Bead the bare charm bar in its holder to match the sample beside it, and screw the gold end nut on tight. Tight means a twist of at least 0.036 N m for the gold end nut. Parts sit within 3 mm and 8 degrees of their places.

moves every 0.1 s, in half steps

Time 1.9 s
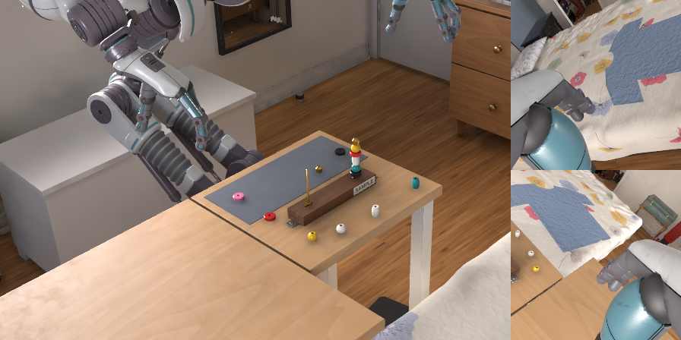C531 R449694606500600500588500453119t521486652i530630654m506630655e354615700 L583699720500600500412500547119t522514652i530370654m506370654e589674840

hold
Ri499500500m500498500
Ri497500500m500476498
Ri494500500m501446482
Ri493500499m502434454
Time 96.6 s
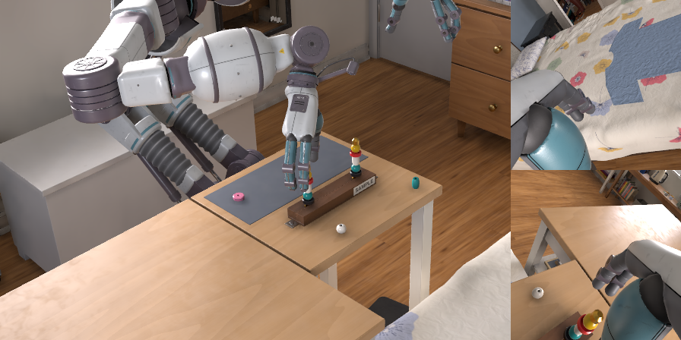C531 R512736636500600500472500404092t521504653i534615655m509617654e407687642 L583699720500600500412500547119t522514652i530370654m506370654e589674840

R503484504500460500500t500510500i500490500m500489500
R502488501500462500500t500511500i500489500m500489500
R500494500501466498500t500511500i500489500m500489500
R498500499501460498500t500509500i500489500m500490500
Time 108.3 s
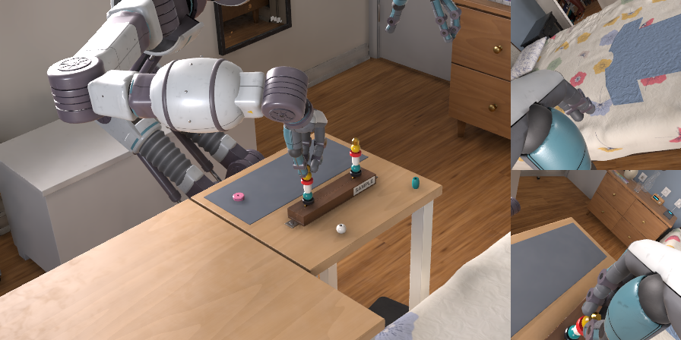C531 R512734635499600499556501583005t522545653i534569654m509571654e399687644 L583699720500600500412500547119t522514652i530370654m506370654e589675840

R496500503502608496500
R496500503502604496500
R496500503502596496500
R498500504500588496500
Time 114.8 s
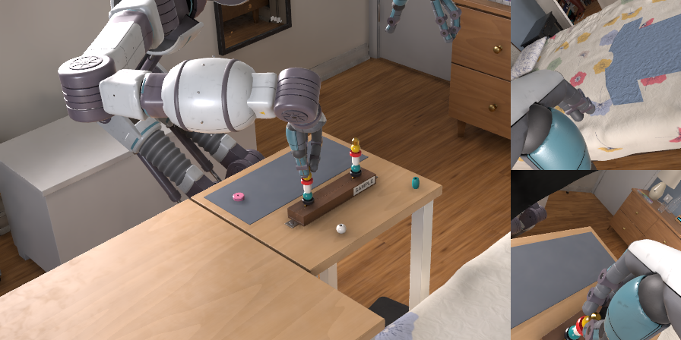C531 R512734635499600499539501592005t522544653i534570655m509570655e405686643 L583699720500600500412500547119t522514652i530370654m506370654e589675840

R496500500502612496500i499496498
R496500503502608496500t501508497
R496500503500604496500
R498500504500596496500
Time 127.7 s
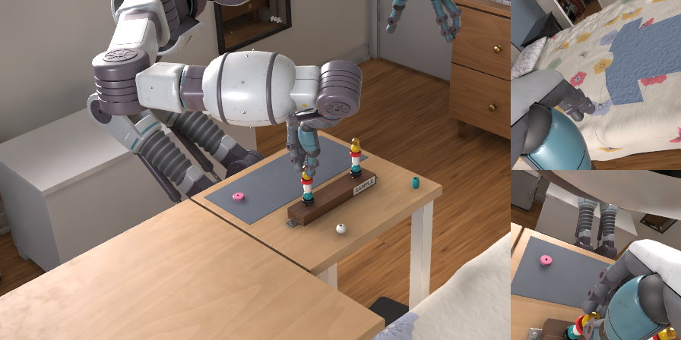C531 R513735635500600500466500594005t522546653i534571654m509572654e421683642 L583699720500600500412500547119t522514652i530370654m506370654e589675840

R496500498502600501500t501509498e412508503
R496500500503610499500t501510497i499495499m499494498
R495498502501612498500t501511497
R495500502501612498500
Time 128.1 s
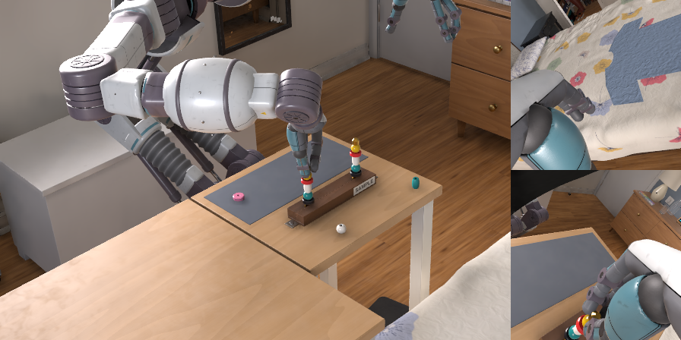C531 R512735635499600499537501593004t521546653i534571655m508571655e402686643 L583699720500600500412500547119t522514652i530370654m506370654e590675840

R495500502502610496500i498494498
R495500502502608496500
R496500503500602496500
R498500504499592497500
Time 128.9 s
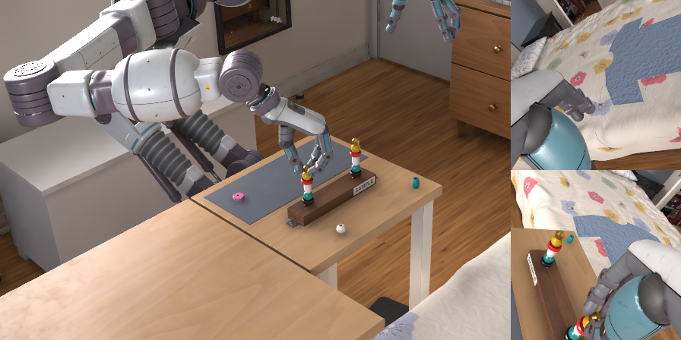C531 R511735635500600501599500487005t520546653i534570654m508572655e373691652 L583699720500600500412500547119t522514652i530370654m506370654e590675840

R500500504498582499500
R501502503500584500500t504511496i499496498m500492496
R501502503500586500500
R503502504499592502500e552482478 Le502500501
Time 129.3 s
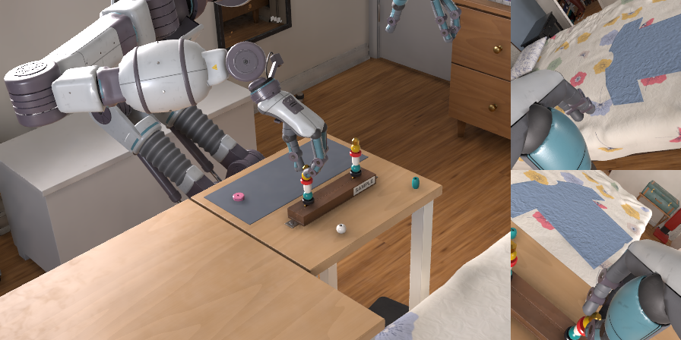C531 R511735636501600501576500435005t519545653i533570654m509572655e375691651 L583699720500600500412500547119t522514652i530370654m506370654e590675840

R503502504499596502500
R504500502499604502500e597468469 Le502500501
R504502502498610504500
R504500500500610504500
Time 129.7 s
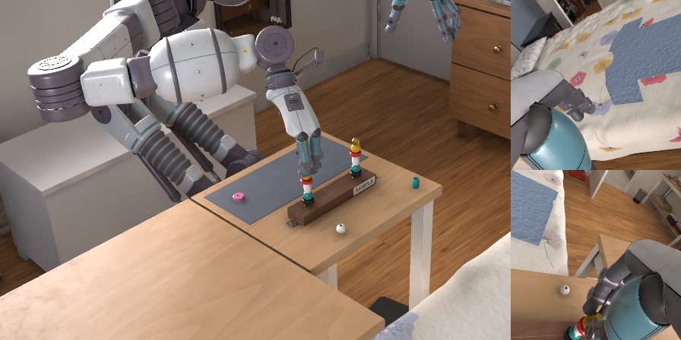C531 R512735636502600501516501401005t520545653i533570654m509572655e392686645 L583699720500600500412500547119t522514652i530370654m506370654e590675840

R505500503500602504500e620472480 Le500498500
R502500501500578504500
R502498501498552504500t504512497i499496499
R500498500498528504500
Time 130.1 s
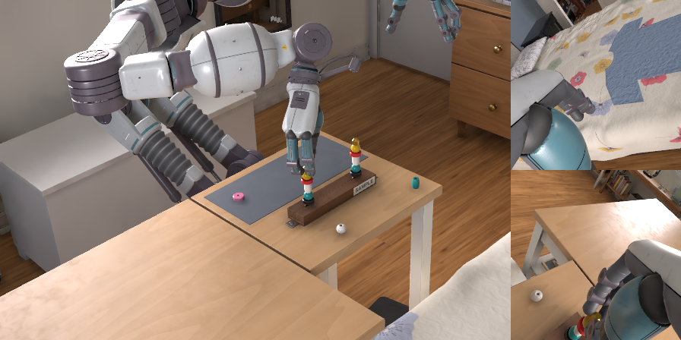C531 R512735636502600500461501408005t520545653i534570654m509572654e409683642 L583699720500600500412500547119t522514652i530370654m506370654e590675840

hold
Rt504509498i499496499m499493498
R500500500t503507498i499496499m500495498
hold
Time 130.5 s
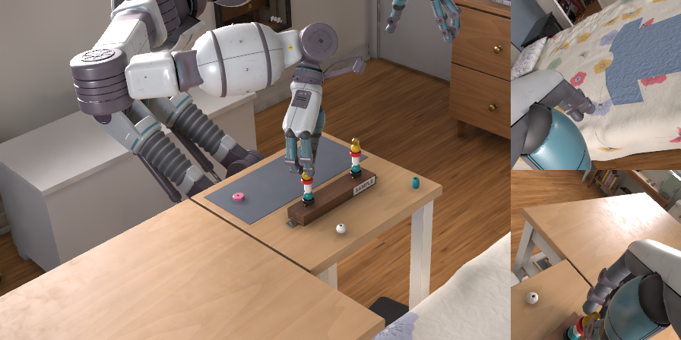C531 R512734636500600500457500410005t521545653i534571655m509571655e411682642 L583699720500600500412500547119t522514652i530370654m506370654e590675840

Rt501504499i500498499m500498499
Rt500501500i500500499m500501500
R500500500502492501500t499500500i500501500
R500500500502482501500t500499500m500501500
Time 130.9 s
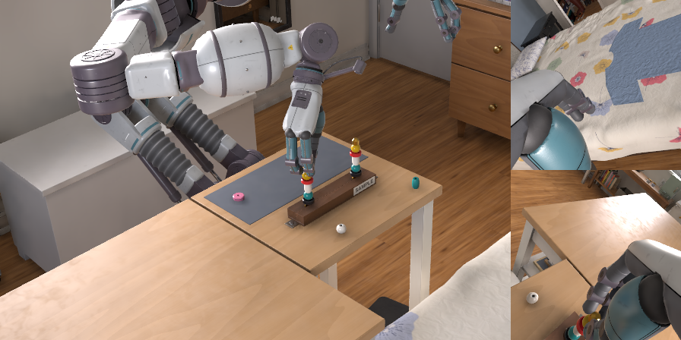C531 R513735636500600500458500409007t521544654i534572654m509572655e411682642 L583699720500600500412500547119t522514652i530370654m506370654e590675840

R497500501501462498500i500501501m500501500
R497500501501440498500t500499500i500501500m500502500
R496500500501420498500t500495500i499505500m500505500e413514516
R496500500499410497500t500494499i499507499m500506499
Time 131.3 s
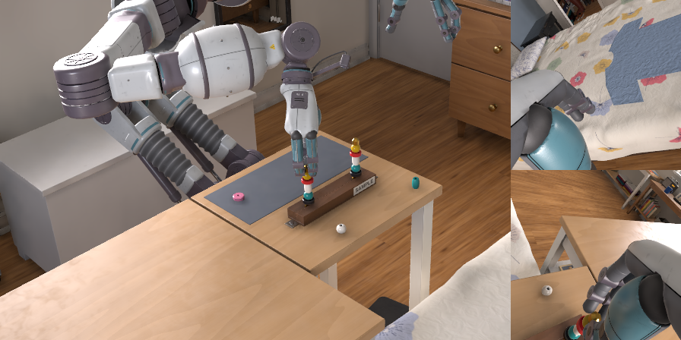C531 R512735636499600501495501400012t521542654i534574655m509575655e400684644 L583699720500600500412500547119t522514652i530370654m506370654e590675840

R496500500499408497500t500496500i500504500m500503500
R496502500499410497500m500501500
R496500498501424498500t501505500i500496500m500496500
R496500498502446496500t501506500i500495500m500495500
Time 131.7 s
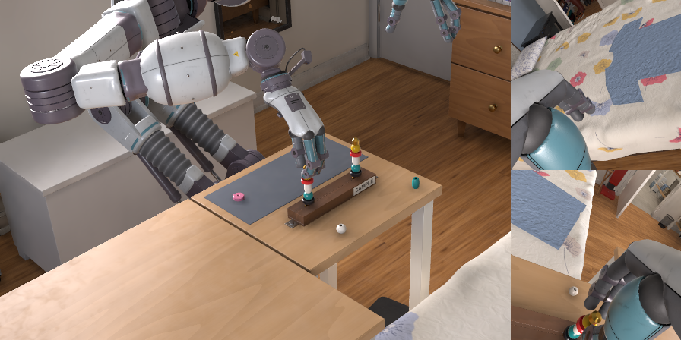C531 R512735636499600500552500415018t521539653i534578655m509577654e382689648 L583699720500600500412500547119t522514652i530370654m506370654e589675840

R498500499502470496500t500506500i500495500m500495500
R500500500501486498500t500504500i500495500m500495500
Rt500504500i500494500m500495500
R500500500501500498500t500501500i500499500m500499500
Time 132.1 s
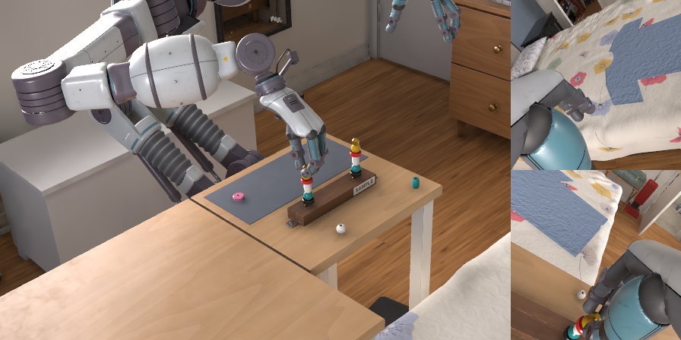C531 R511734636500600500564500423007t521544654i534572655m509572655e379690649 L583699720500600500412500547119t522514652i530370654m506370654e589675840

R500502500501502498500t501506498i499498499m500499499
R500502500500502500500t501511496i499497498m500497498
R500500500500506500500t501512496i499495498m500495497
R500500500500514500500
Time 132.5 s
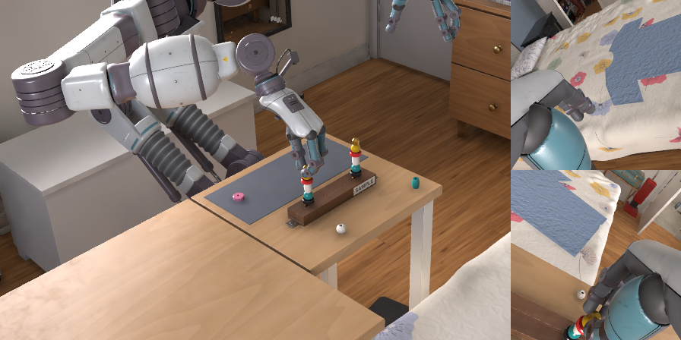C531 R511735636500600500562500422005t522546653i534572655m509572654e379690649 L583699720500600500412500547119t522514652i530370654m506370654e589675840

R502500501500528500500t501511497i499494498m499494498
R502500501500546500500
R504500502500562500500e560480482 Le501500498
R504500502499570502500
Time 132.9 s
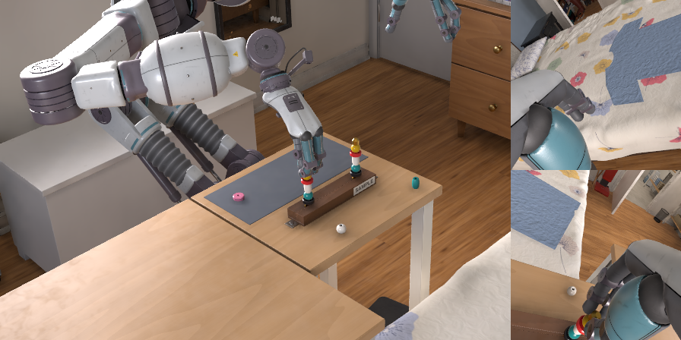C531 R512735636501600501537500407004t521546653i534572654m508571654e385688647 L583699720500600500412500547119t522514652i530370654m506370654e589675840

R504498500499572502500
R503500499501574503500
R503500499501572503500e585478485 Le500498500
R503500499501570503500
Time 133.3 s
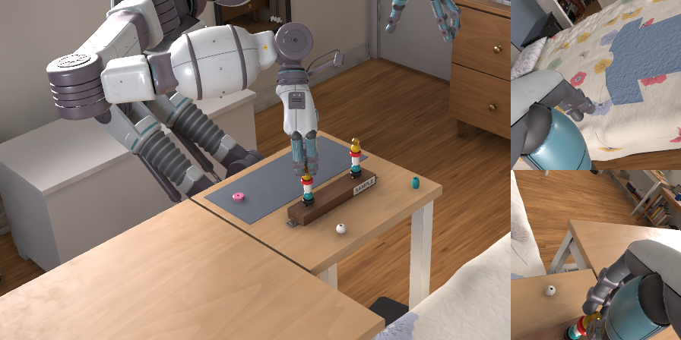C531 R512735636501600501488501401004t518547653i534570654m508572655e401684644 L583699720500600500412500547119t522514652i530370654m506370654e589675840

R503500499499560502500t506510497m500493497
R502500501499544502500
R500500500501524503500
R500500500501510503500
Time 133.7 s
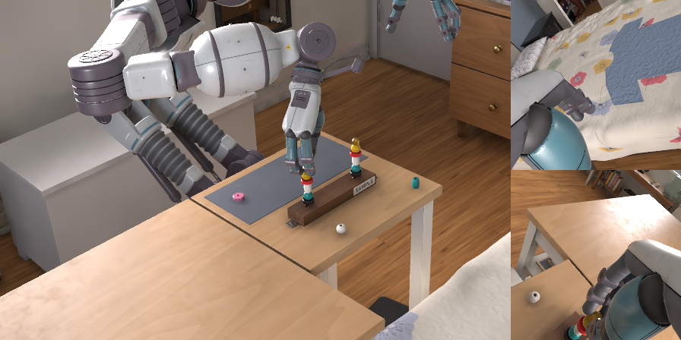C531 R512734636501600500458500409004t518547653i534570654m509573655e410683642 L583699720500600500412500547119t522514652i530370654m506370654e589675840

hold
Rt507510497m500492496
hold
Rt505507498i499497499m500493497
Rt501503499i500499500m500498499
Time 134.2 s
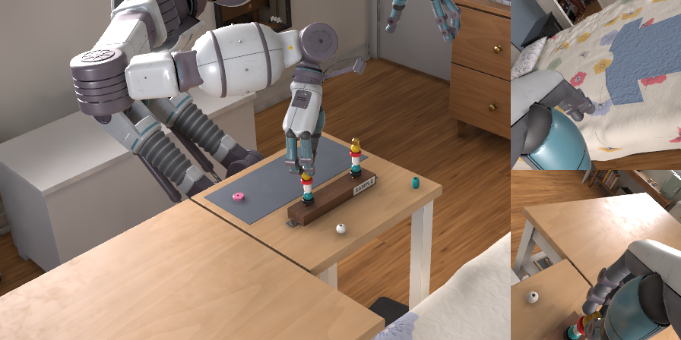C531 R512735636500600500457500410004t520547653i534570654m509573655e411683642 L583699720500600500412500547119t522514652i530370654m506370654e589675840

R500500500500498500500t498500500i500501500m499500500
R500500500500486500500t498500500m500501500
R498500499500468500500t499499500i500501500m500501500
R496500500501438498500i500501500m500501500e430506511
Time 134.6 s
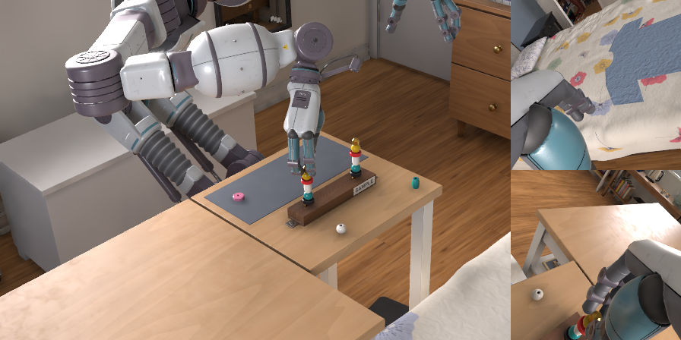C531 R512735636499600500471500404008t519545653i534572654m509575655e409683642 L583699720500600500412500547119t522514652i530370654m506370654e589675840

R496500500501412498500t500497500i500503500m500503500
R494500499501394498500t501493500i500507500m500506500
R494500499499390497500t502493500i499506500m500504499
R496500500500394496500t502496500i499503500m500501499
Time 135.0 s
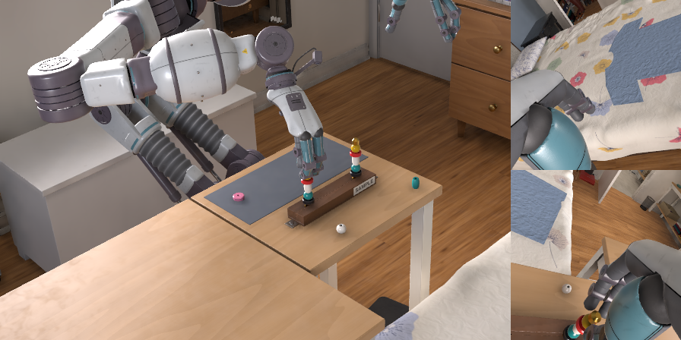C531 R512735636499600500541500409020t520538653i534578654m509579655e388687646 L583699720500600500412500547119t522514652i530370654m506370654e589675840

R498500499500400496500
R497500496502406496500t501500500
R497500496502412496500
R497498496502416496500t501501500
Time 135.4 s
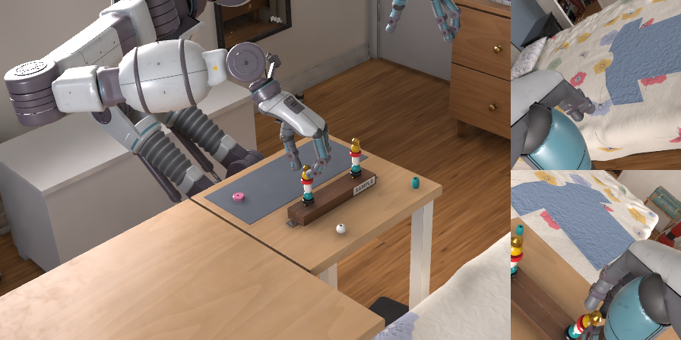C531 R511735636499600500588501452020t521538653i533578654m509579654e374691651 L583699720500600500412500547119t522514652i530370654m506370654e589675840

R499498497502430496500t500504500i500497500m500496500
R500498496502448496500t500504500i500496500m500495500
R501500498501472498500t500504500m500495500
Rt500504500i500496500m500495500
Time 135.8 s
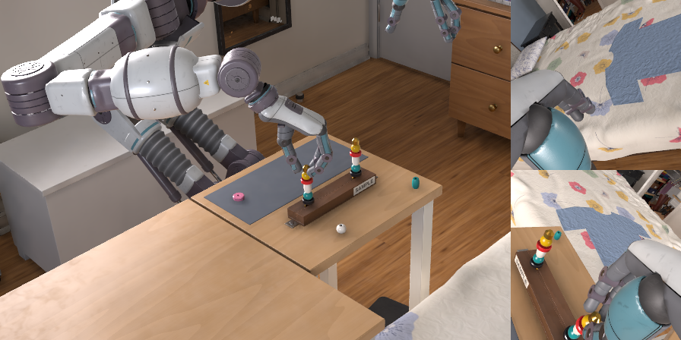C531 R511735636500600499598500481011t521543653i534574654m509573654e372691652 L583699720500600500412500547119t522514652i530370654m506370654e589675840

Ri500496500m500495500
Rt500504500i500496500m500495500
R500500500502508501500t500501500i499500500m500499500
R500500500502516501500t501506498i499499499m500499498
